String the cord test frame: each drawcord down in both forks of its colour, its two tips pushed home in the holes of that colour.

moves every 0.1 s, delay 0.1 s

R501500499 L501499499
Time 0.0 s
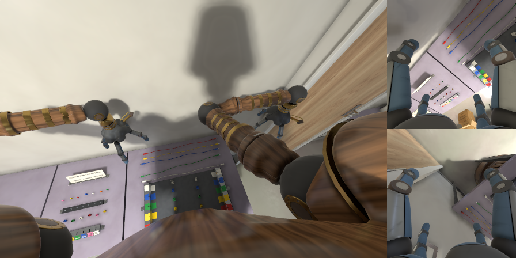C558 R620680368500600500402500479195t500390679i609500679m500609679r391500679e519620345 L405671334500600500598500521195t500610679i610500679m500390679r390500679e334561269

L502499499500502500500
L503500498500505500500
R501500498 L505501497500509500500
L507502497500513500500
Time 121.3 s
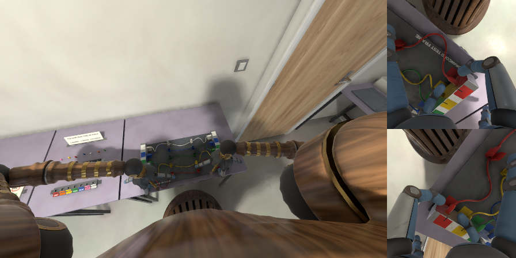C558 R542718317500600501489499599047t500468663i646500657m500534661r353500657e642623300 L433718293500600501511501401047t500533663i645500657m502466662r354500658e342605269

R500480501m499506504 L499480500m496495503
R500467501499499500500 L499467500500499500500m499501500e493481501
R500458501499497500500m500495499 L499457501500498500500m501506498e491477499
R500454502500495499500m500493497 L498454503500495500500m502506498e491475499
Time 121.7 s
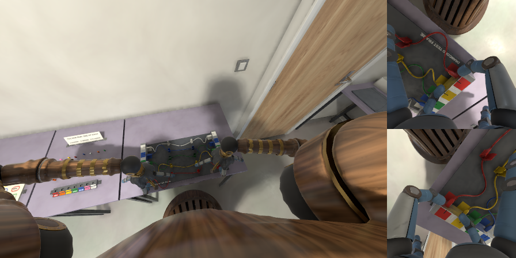C558 R542710318500600500488500599053t500468663i646500657m500541666r354500657e643620301 L433710293500600501512501401052t500533663i646500657m498461665r354500658e340600269

R499455505500494499500m500493497 L498455505500493500500e492476499
R499465506500494500500 L498465505499494500500m501502499e494481500
R499477504500495500500 L498477504499496500500t500500501
R499488501 L500488502500498500500m500501500
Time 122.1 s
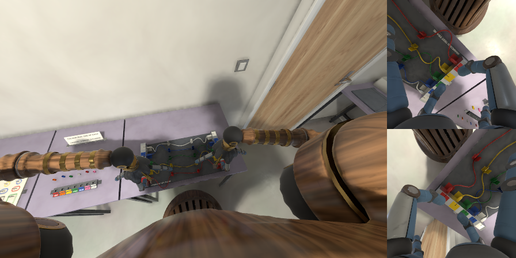C558 R542690320500600500479500598046t500468663i646500657m500533663r354500657e645612308 L432691296500600500521500402047t500533663i646500657m500466663r354500658e337589268

hold
Lt500500499
Lt500500499
hold
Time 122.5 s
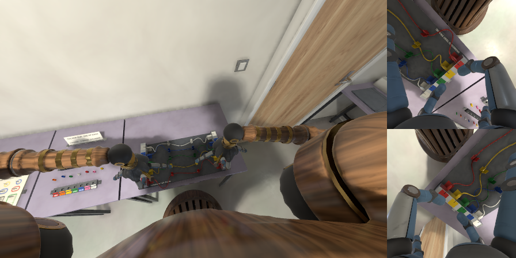C558 R541688320500600500478500598046t500468663i646500657m500533663r354500657e644612308 L432689296500600500522500402046t500533663i646500657m500467663r354500658e336588268

hold
hold
hold
hold
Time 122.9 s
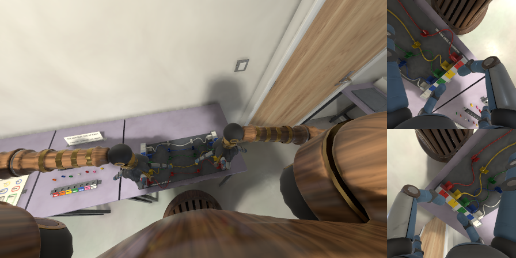C558 R541689320500600500478500598046t500468663i646500657m500533663r354500657e644612308 L432689296500600500522500402046t500533663i646500657m500467663r354500658e336588268

hold
hold
hold
hold
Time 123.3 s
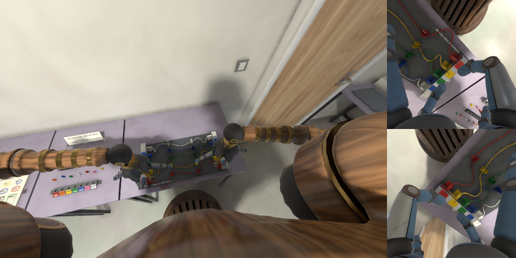C558 R541689320500600500478500598046t500468663i646500657m500533663r354500657e644612308 L432689296500600500522500402046t500533663i646500657m500467663r354500658e336588268

done
